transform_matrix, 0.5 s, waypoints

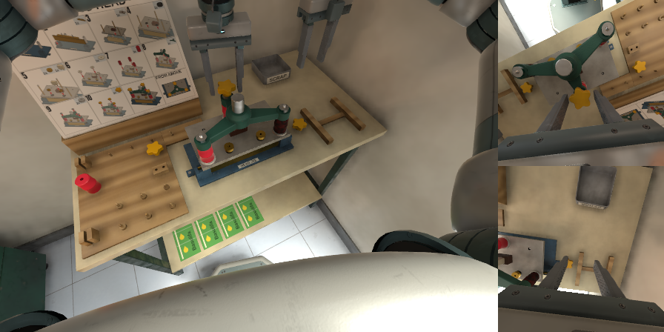R 673 -317 188, 0 0 -100, 25 -97 0, 63. L 599 -48 186, 0 0 -100, 1 100 0, 63. Base. Camera 124 -16 549, 51 -10 -85, -20 -98 0
right matrix: 0.968 0.253 0.001 0.673 0.253 -0.968 0.003 -0.317 0.002 -0.003 -1.000 0.188; gripper: 0.063
left matrix: -1.000 0.011 -0.002 0.599 0.011 1.000 0.003 -0.048 0.002 0.003 -1.000 0.186; gripper: 0.063
base: 0.000 0.000 0.000

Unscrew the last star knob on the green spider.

left matrix: -0.709 0.705 -0.004 0.599 0.705 0.709 0.002 -0.047 0.005 -0.001 -1.000 0.186
